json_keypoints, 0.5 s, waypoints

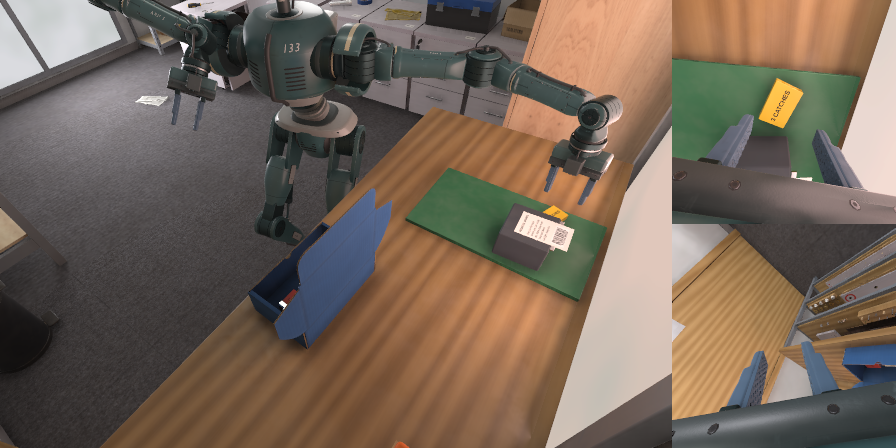R 388 -122 1080, 71 0 -70, -50 71 -50, 40. L 172 800 927, 9 4 -99, 38 92 7, 69. Base. Camera 999 574 1587, -61 -30 -74, -38 92 -6
{"right": {"points": [303.0, -122.1, 1164.7, 403.2, -143.2, 1095.3, 373.2, -100.4, 1065.2]}, "left": {"points": [160.5, 795.4, 1046.7, 188.7, 841.1, 930.5, 155.0, 759.2, 924.1]}, "base": [0.0, 0.0, 0.000]}

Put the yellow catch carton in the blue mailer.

{"right": {"points": [303.1, -122.0, 1164.6, 403.3, -143.1, 1095.2, 373.3, -100.4, 1065.1]}, "left": {"points": [172.5, 798.4, 1025.4, 199.6, 835.2, 905.9, 148.1, 762.9, 904.9]}}
